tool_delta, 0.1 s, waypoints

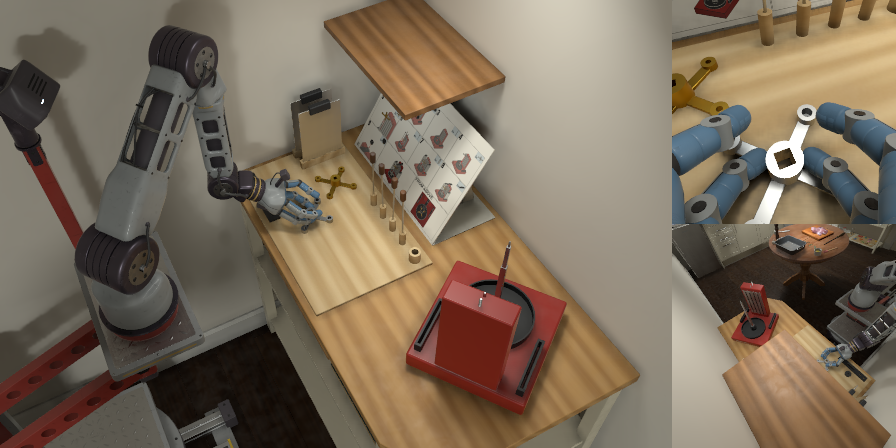R -128 1377 1212, 82 56 9, 11 0 -99, 43, tips 18 -30 146, 18 30 147, -18 20 150, -18 -19 150. Base. Camera 1421, -4 77 64, 100 5 0

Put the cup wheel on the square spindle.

R536505482499501501501t500499501i500500500m500487496r500514496 B500500500
